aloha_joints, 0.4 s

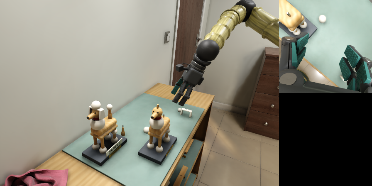R joints 137 54 43 126 84 61 70, 678 -262 188, 42 -1 -91, -3 -100 0, 77. Torso joints 577. Camera 817 497 549, 4 -91 -42, -100 -5 2
[2.390, 0.947, 0.758, 2.202, 1.460, 1.057, 1.226, 0.69, 0.577]

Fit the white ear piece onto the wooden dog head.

[2.404, 1.120, 0.701, 2.234, 1.465, 0.974, 0.802, 0.69, 0.577]
